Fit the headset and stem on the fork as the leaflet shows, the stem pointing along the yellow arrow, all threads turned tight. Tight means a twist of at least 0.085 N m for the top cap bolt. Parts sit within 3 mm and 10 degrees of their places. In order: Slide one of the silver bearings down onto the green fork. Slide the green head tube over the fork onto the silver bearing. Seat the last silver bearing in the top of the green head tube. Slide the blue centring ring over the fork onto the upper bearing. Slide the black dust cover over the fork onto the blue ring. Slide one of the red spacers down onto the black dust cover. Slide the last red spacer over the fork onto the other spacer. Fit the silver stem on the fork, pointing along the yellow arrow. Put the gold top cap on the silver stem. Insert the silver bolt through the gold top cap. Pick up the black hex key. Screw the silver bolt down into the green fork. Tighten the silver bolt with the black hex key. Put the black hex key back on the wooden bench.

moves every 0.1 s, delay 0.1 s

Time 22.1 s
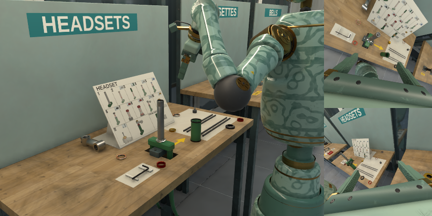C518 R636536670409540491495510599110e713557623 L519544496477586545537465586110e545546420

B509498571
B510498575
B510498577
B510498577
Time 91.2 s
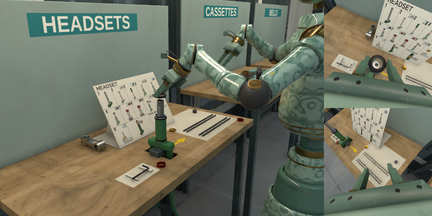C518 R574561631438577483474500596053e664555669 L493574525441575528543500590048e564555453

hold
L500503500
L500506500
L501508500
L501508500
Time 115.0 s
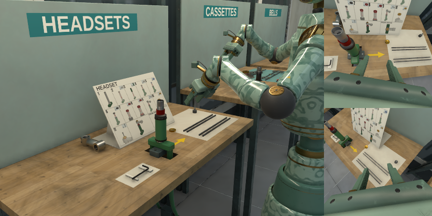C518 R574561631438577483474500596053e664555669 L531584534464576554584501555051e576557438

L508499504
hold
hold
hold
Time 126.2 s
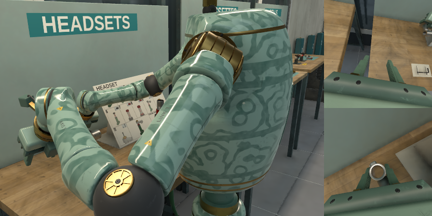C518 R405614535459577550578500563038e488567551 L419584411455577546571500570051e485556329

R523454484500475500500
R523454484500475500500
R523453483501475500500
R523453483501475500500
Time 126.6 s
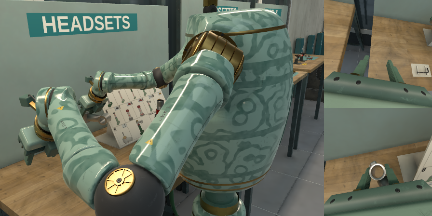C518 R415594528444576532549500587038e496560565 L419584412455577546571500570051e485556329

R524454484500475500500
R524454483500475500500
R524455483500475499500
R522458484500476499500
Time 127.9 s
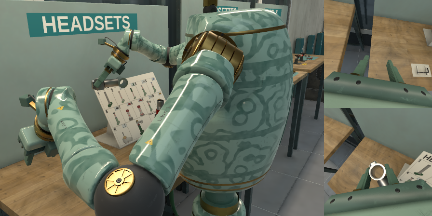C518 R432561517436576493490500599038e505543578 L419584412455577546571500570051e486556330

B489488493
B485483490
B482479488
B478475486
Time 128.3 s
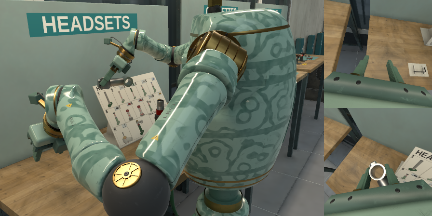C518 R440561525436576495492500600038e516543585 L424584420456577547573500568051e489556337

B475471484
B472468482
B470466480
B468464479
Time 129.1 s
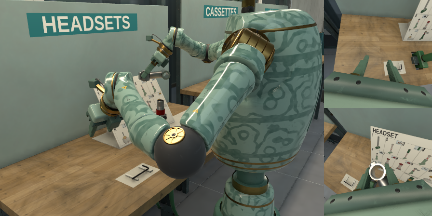C518 R480561561435576503504500600038e564543613 L452584459462577552580500559051e508556370

B468465480
B471467481
B473469482
B476472484
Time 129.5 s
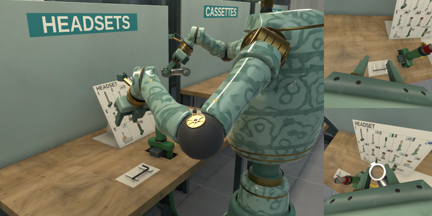C518 R503561578436576507510500599038e589543624 L469584478465577554584500554051e518556385

B479476487
B483480489
B487485491
B491490494
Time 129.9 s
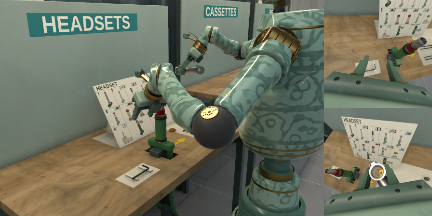C518 R518561588436576509514500599038e604543630 L480584489467577555586500551051e525556394

B495494497
hold
hold
hold
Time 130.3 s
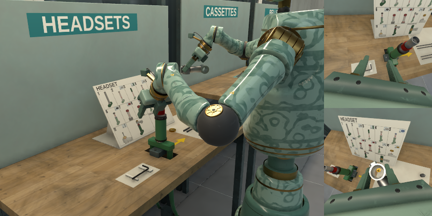C518 R522561590436576510515500599038e607543631 L483584492468577556586500550051e526556395

hold
hold
R499500493500498500500
R496501484500495500500
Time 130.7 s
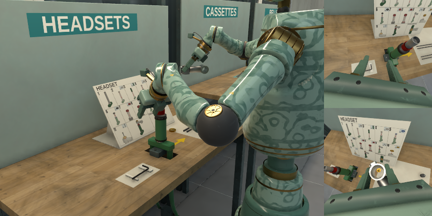C518 R521561589436576509514500599038e606543631 L483584492468577556586500550051e526556395

R491503472500490500500
R488504461500486500500
R487505455500485500500
R487506452500484500500
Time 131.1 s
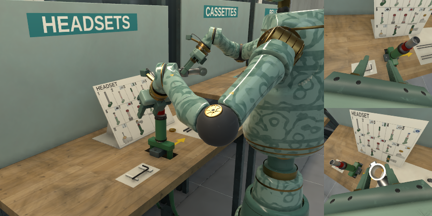C518 R517563576436576499498500600038e596548627 L483584492468577556586500550051e526556395

R487506451500483500500
R487505452500483500500e469515479
R486505452500484500500
R487506451500484500500
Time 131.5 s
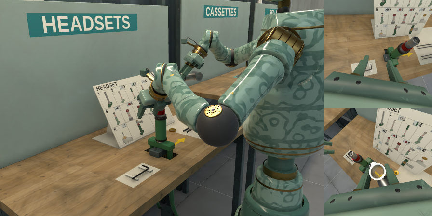C518 R512566554438577483473500596038e582554617 L482584492468577556586500550051e526556395

R487506451499483500500
R487505454499483500500
R488505460500486501500
R488505468500489501500e483509478
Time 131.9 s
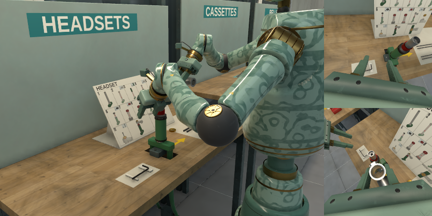C518 R506569533445577468450500587038e571557606 L482584491468577556586500550051e526556395

R488505480500493500500
R490505491
R494503497
hold
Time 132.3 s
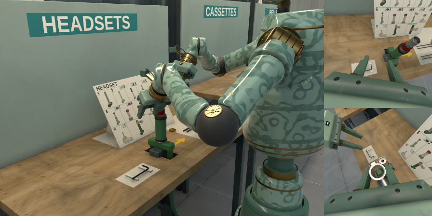C518 R502572525447577464443500582038e567559600 L482584491468577556586500550051e526556395

R501499500
hold
R500499500
R494499500
R488500498
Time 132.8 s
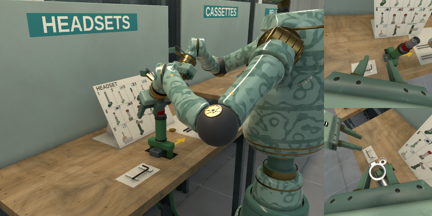C518 R501572525447577464443500582038e567559600 L483584492468577556586500550051e526556395

R482501497
R479501497
R483501498
R490503498
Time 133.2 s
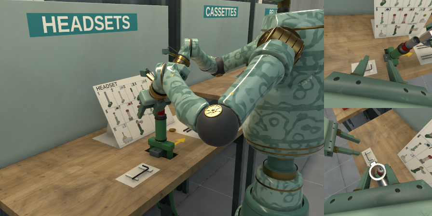C518 R493573523448577464443500582038e563558596 L482584491468577556586500550051e526556395

R495505499
R499506500
R501505500
R501507500
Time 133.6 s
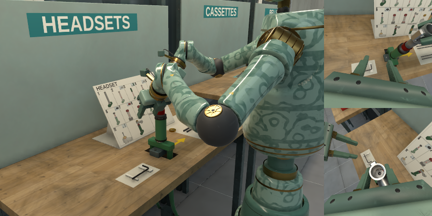C518 R491575523447577464443500582038e564560595 L482584491468577556586500550051e526556395

R501512500
R500517501500501500500
R500516501
R501513501500500500500
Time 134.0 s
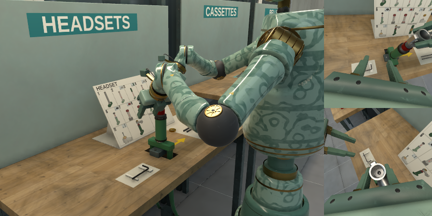C518 R491581523447577463443500582038e566563594 L482584491468577556586500550051e526556395

R501509501e505508498
R501507501
hold
R501501501
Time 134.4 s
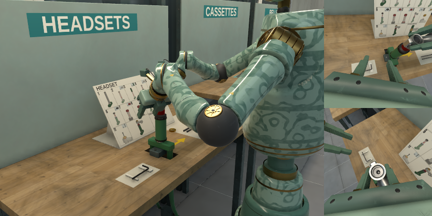C518 R491585523447577463443500582038e567566594 L482584491468577556586500550051e526556395

hold
hold
R501500501500500500516
hold
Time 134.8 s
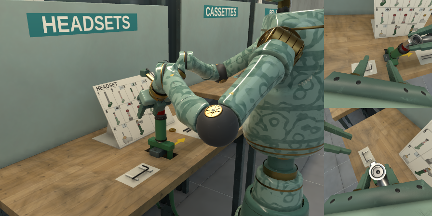C518 R491585523447577463443500582054e567566594 L482584491468577556586500550051e526556395

hold
hold
R500495500 L504501502
R500487500 L510503506
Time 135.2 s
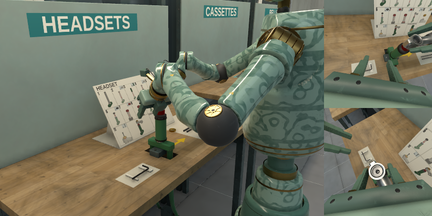C518 R491584523447577463443500582054e567565594 L483584492468577556586500550051e526557395

R502476504500502500474 L519507513500499500500
R506465512500504499500 L529511521
R512465525501508497500 L536514527501498501500
R517471546502513495500 L539515531
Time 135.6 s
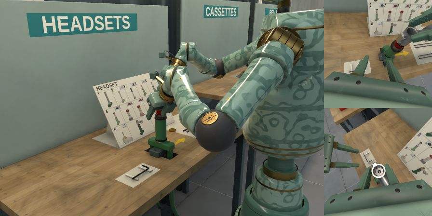C518 R493572527447578467449501586028e564557598 L494589500466576556585500552051e527564401

R522481555501516493500e515478532 L541516534500498500500e508534532
R522487554501517492500e519480530 L539517533500498500500e512536536
R522491551502518492500e521479529 L536517531501498500500e515534538
R522494550502518492500e522480528 L535517532501498501500e517531538
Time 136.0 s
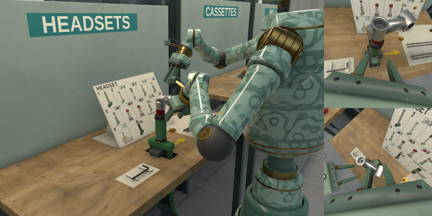C518 R502565551448584482472503596028e572548613 L510596515464575555584500554051e531579417

R522498552502518492500 L535518535e520528539
R522501552502518492500 L534518536501498500500
R522504551502518492500 L531518537501498500500
R522507549502518492500 L528518539501498501500
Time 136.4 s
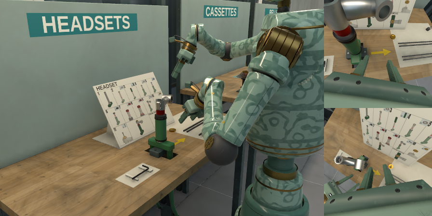C518 R510565574455589498500502600028e583541623 L524604532462574555582500557051e539590435

R522510548500518493500 L524518541501498501500
R522513547498518493500 L520519544501498500500
R522516545497518493500 L513519545501498500500
R521518545496518494500 L504518546501498501500
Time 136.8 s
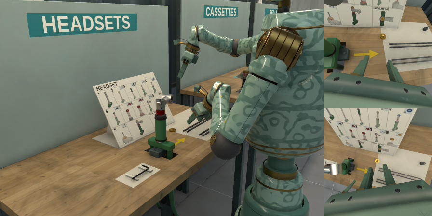C518 R519571595466594507527503596028e597538630 L532613552459574554580500560051e545593453

R520521544496517494500 L494517547501498501500
R520524543496517494500 L485515546502498500500
R520527543495518494500 L475513542502498500500
R519528542495518494500 L467510537501498500500
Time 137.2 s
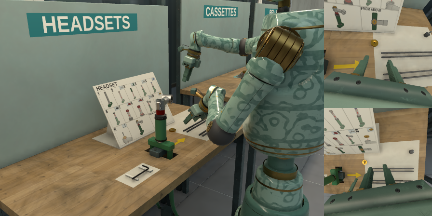C518 R528582615476597508552506585028e609539633 L526620572456572554578500563051e543588471

R519530540496517494500 L462510533501498500500
R519532539496517495500 L461512528501498500500
R518534539496517495500 L467513520
R517535538496517495500 L481514511
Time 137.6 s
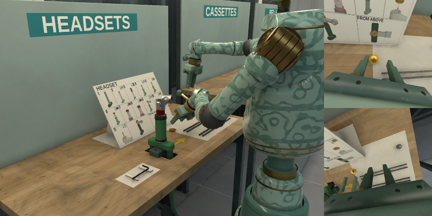C518 R535596633487599506573505568028e615540633 L510625584455572553576500565051e538579483

R517537536496516495500 L491511503
R517538534496516495500 L496505499
R516539532496516495500
R514541529497515495500
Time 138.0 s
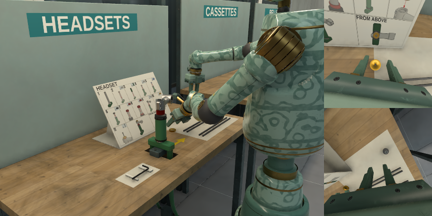C518 R543613649497600501588502547028e614545632 L508628585455572553576500565051e538578484

R510536521498511496500
R505527512
R501516504
hold
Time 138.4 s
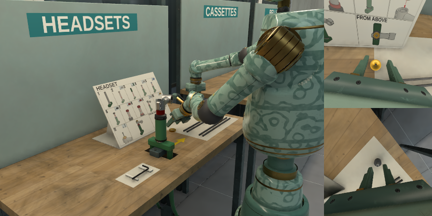C518 R545626656501600500593500538028e609551629 L508628585455572553576500565051e538578484

R499500499
hold
hold
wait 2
R500499498
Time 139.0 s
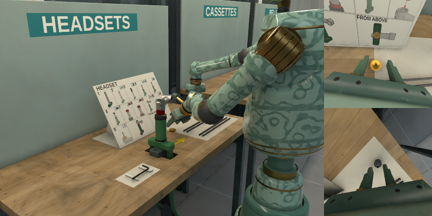C518 R545626656500600500592500538028e609551629 L508628585455572553576500565051e538578484

hold
hold
hold
L499507500500500501500
L499513499
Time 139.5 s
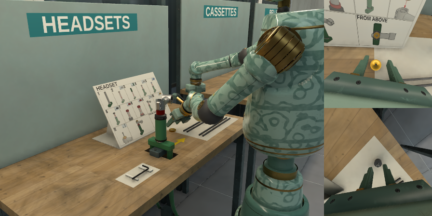C518 R545626655500600500592500538028e610551629 L508629585455572553576500565051e538578484

L500514499
L500512499
L500507500
hold
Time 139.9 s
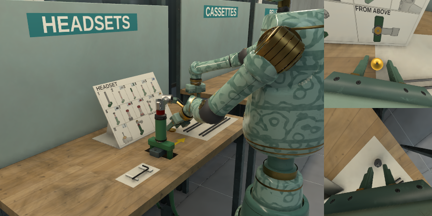C518 R545626655500600500592500538028e610551629 L507635585454571553576501565051e540578486

hold
L500499499500500500460
L500499499500500500460
L501500499500500500460
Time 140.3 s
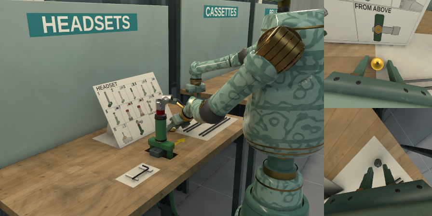C518 R545626655500600500592500538028e610551629 L507635585454571553576501565035e540578485

L501500500500500500490
L500500500500500500490
L500500500500500500490
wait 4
L500491499
L502481498
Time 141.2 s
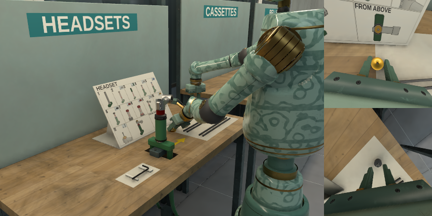C518 R545626655500600500592500538028e610551629 L508635584454571553576501565034e539578485

L508468493500501500500
R500499500 L514459486e496511480
L518454480500502500500e499513478
L519454477500502500500
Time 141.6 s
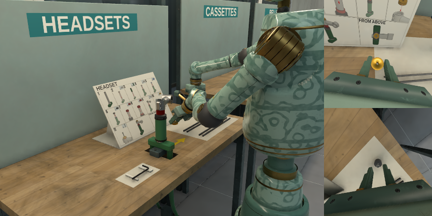C518 R545626655500600500592500538028e609551629 L512619580455571554577500564034e538582477

L518453476500502500500
L517454476500502500500
L514454474500502500500
L512454473500503500500
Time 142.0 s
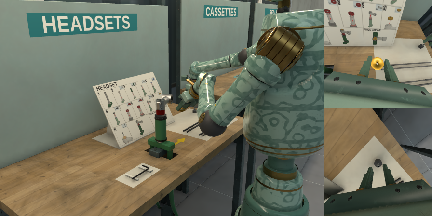C518 R545626655500600500592500538028e609551629 L520599570457571556580500560034e539586471

L507454471499503500500
L502454469499503500500e507503501
L494458467500503500500e505502501
L485462466500504500500e499500499
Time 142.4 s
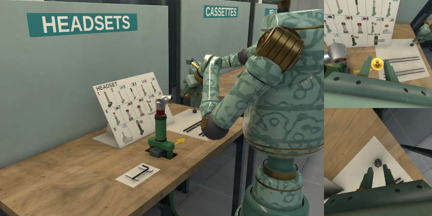C518 R545626655500600500592500538028e609551629 L523579557460571558583500556034e540587470

L473471467499504499500
L463480469499503500500
L455490473500503500500e477494477
L452499477500503500500e480495474
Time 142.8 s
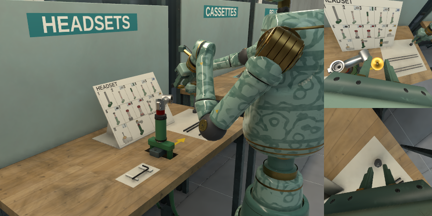C518 R545626655500600500592500538028e609551629 L510568542464571560586501551034e534585464

L452505480500503500500e484496474
L458509483e489498477
L475510485e497502481
L492508487500500501500e503504485
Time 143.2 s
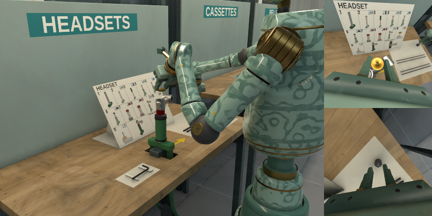C518 R545626655500600500592500538028e609551629 L491571534467572561588500548034e529584454

L500504492e503503491
L501502497500500500500e501502497
L500500500
L500499500
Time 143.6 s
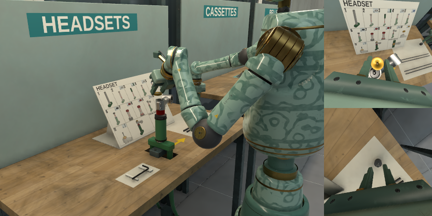C518 R545626655500600500592500538028e609551629 L491573531466571562588500548034e530585451

R500500500 L501499498
R501504500 L503500493
R500509500 L505501489
R500510499 L506503488
